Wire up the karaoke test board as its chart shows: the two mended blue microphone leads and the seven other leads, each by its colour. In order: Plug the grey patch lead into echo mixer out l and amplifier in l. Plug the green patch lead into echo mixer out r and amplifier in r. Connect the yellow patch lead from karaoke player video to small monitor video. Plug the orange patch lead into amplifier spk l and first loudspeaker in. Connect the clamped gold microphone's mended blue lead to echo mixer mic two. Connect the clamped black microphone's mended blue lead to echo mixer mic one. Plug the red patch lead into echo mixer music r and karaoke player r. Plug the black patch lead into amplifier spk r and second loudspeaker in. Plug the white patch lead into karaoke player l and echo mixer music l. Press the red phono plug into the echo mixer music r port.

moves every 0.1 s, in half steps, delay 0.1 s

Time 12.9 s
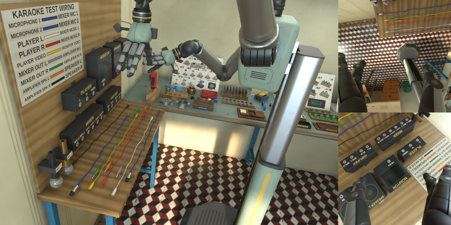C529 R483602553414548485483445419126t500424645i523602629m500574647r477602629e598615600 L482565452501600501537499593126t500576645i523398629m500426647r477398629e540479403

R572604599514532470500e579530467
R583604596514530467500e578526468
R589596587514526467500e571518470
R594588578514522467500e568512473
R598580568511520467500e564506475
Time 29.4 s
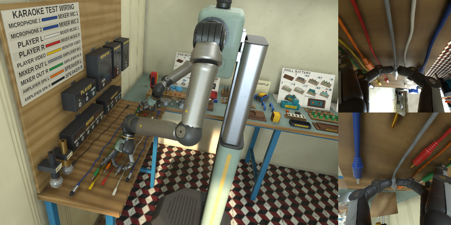C529 R486701628478588543406492468007t500485629i523591639m500510631r477580644e565607645 L459700473482591462594504466007t500515630i523402634m500490630r477416643e530618435

R507468495t500513492i500497502m500480488r500495502 L519452506
R514462491t500510494m500485491r500496502 L530440509i500505503
R519452485i500499500r500499501 L535432518500506500500
R526444478i500501499r500501500 L534430528500514500500
R523440472501494499500t500511493i500501499m500484489r500502499 L523446534499522499500t500480486i500504502
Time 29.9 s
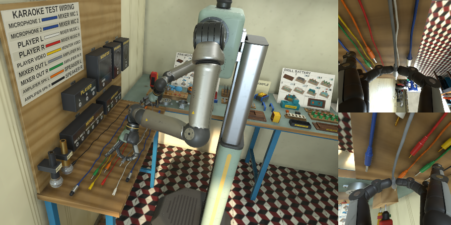C529 R488692626479588543405493468007t500485630i523586642m500510631r477575646e571607645 L465686475482591462593503464007t500515630i523412640m500490631r477416643e538618434

R515440463501486499500t500513492i500497501m500481487r500502499 L506472538500530497500i500505503
R501454460500478497500t500515491m500479485 L492490539501534499500
R489476462500474497500t500516489i500496502m500476482 L489496539501536499500i500504502
R483492465500472497500i500495503m500477483 L490496537501536499500
R480496468500470497500t500512492i500493503m500482488r500498501 L492496539501536499500
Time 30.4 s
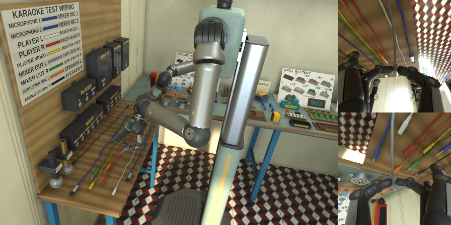C529 R490679616474588539411494454007t500485630i523583643m500510631r477577645e577609643 L466678486473591469579502439007t500515630i523417643m500490631r477416643e536618434

R480496468500470497500t500511493i500496502m500484489 L493496537503534500500i500502500
R480496468500470497500t500510494m500485491r500499500 L493494537503534500500
R480496468498472496500t500511493i500499500m500484489r500501499 L493496537501536499500i500503501
R480496468498470496500t500510493m500485490 L490496537501536499500
R482496467498470496500 L492496536503534500500
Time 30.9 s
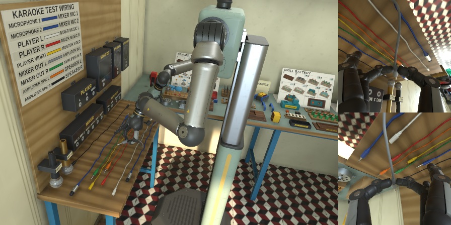C529 R484678608467589530428496431007t500485630i523578645m500510631r477576646e571609643 L464677497465592481554503416007t500515630i523421644m500490631r477416643e531617434

R480496468499472499500t500511493m500484489r500501500 L492496536503534500500
R480496468499470499500t500513492i500501500m500481487 L490494537501536499500
R479494470500470497500t500510494i500500501m500485490 L492496539501536499500
R480496468498470496500i500499500 L490496537503534500500
R477496468498472496500t500512492i500499500m500482488 L492496536503534500500
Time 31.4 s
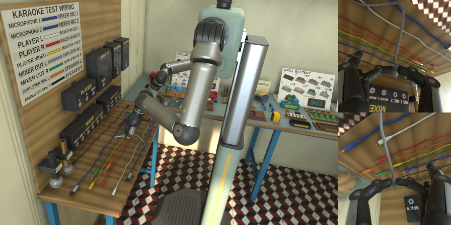C529 R478677598462591519451497413007t500485630i523578645m500510631r477577645e566610641 L460676508462592494523504403007t500515630i523423645m500490631r477416643e527618436

R479496467500472497500t500514491i500500499m500480486e470504491 L490496537501536499500e477504517
R480494468500470497500t500515489m500477483e467500497 L490494537501536499500e475504521
R482496472498472496500t500512492i500499500m500482487r500498501 L479494538501534499500e477506525
R482496475497476497500t500511493i500499501m500484489 L463496537501530499500e472508534
R485496478499478499500t500510494i500500501m500485491r500499500 L450496533501522499500e463506537
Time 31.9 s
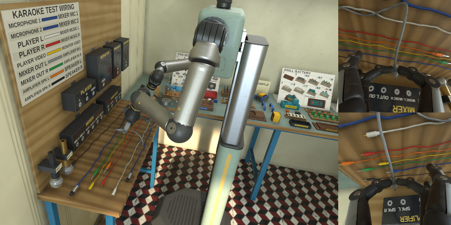C529 R471676590461592507476498403007t500485630i523577645m500510631r477577645e559612638 L457675518463592508489505401007t500515630i523423645m500490631r477416643e521618440

R488496481500482497500i500501500m500485490r500501500 L447498522500512500500e463502534
R492496485499486499500 L452498513500506500500
R494498489500490500500r500501499 L463498507
R498498493 L480496504
R501498496500498500500 L494496500
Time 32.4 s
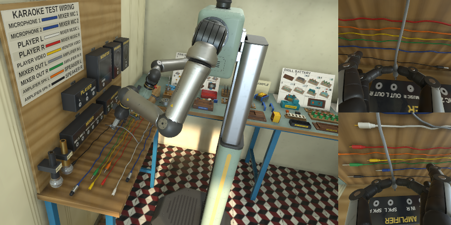C529 R468676585462593500492497400007t500485630i523577645m500510631r477577646e554612637 L443675525465593513478505403007t500515630i523423645m500490631r477416643e512619449

L501498499
hold
hold
L493494502500502503500
L483488504499504504500
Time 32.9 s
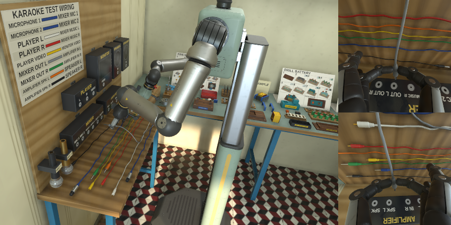C529 R468676584462593500493497400007t500485630i523577645m500510631r477577645e554612637 L442675525465593513478505403007t500515630i523423645m500490631r477416643e512619449

L478486504497506503500
L476488505
L479494505499502501500
R503498500 L480500504
L485502502
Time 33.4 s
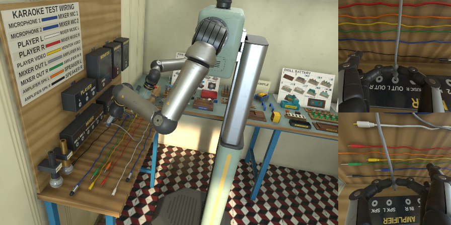C529 R468676584462593500493497400007t500485630i523577645m500510631r477577645e554612637 L436673526463592513474503403007t500515630i523423645m500490631r477416643e507618451

L485500502
L483498504
L485498502
L485500502
L483498501
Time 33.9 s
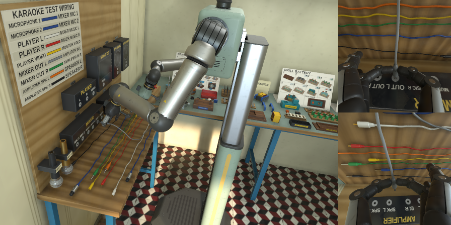C529 R468676585462593500493497400007t500485630i523577645m500510631r477577645e554612637 L431673527463592513474503404007t500515630i523423645m500490631r477416643e504616453

L482498502
L483500501
L482496502501500501500
L479496502
L476494502
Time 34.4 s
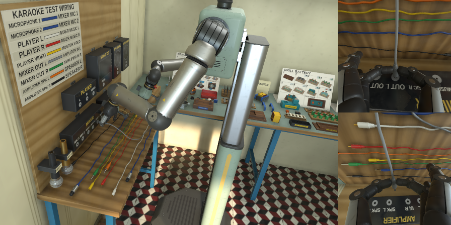C529 R468675584462593500493497400007t500485630i523577645m500510631r477577645e554612637 L429674528463592513473503404007t500515630i523423645m500490631r477416643e502616454

L479494502
hold
hold
L493496499
L497496500t500485490m500522484r500496498
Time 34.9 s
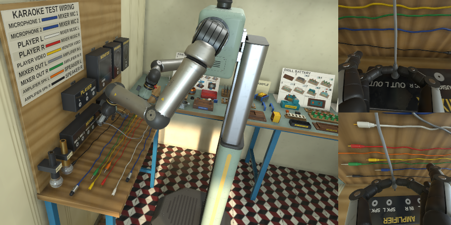C529 R468675584462593500493497400007t500485630i523577645m500510631r477577645e554612637 L426673528463592513473503404007t500515630i523423645m500490631r477416643e500615455

L500498500t500495497m500509496r500499499
L503498500t500501500m500501500r500501500
Lm500499500r500501501
Lt500501500
Lm500499500
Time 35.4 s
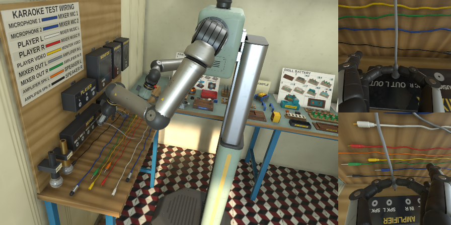C529 R468676585462593500493497400007t500485630i523577645m500510631r477577645e554612637 L427673528463592513474503404009t500516630i523423645m500490631r477416643e501615454

L503498497t500503500i500495498m500496500r500497499
L508490497t500506500i500489494m500492500r500492495
L517480496t500506499i500486492m500491499r500488492
L531474496t500502499i500486492m500496499r500492494
L542472493t500499499i500488492m500499500r500490492
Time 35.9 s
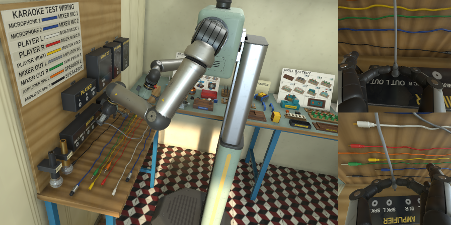C529 R468676585462593500493497400007t500485630i523577645m500510631r477577645e554612637 L428671528463592514474503404020t500521630i523414641m500482631r477409639e502616454

L562482489i500490492
L579492485i500495496r500494495
L591498481501498501500m500501500r500497497
L591498478503496506500r500498498
R500498492 L567500477507494510500i500496496
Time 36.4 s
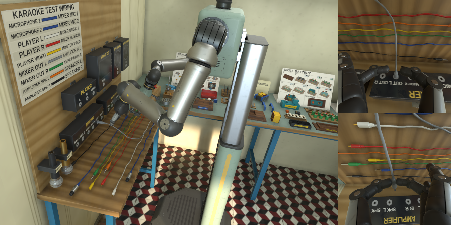C529 R468676585462593500493497400007t500485630i523577645m500510631r477577645e554612637 L446667524462591514474504403020t500520629i523401633m500481631r477399631e516620450

R498498482 L539500479510492512500
R496500478 L527502476513492512500
R495500471 L519500474515490514500i500496496
R494498462 L514498473516488515500i500496496
R494498451 L511498467515486514500
